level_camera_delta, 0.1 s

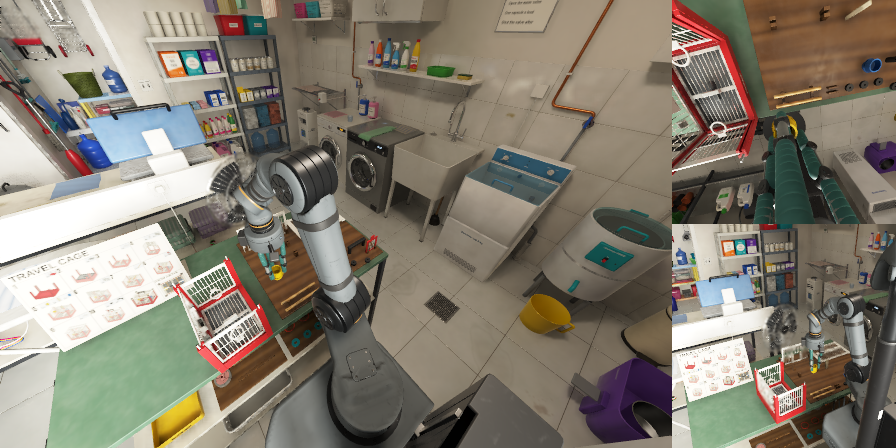R -200 608 458, 0 100 1, 34 -1 94, 36. Base. Camera 847, 0 66 75, 100 0 0

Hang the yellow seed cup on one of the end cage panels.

R467478463499499500491
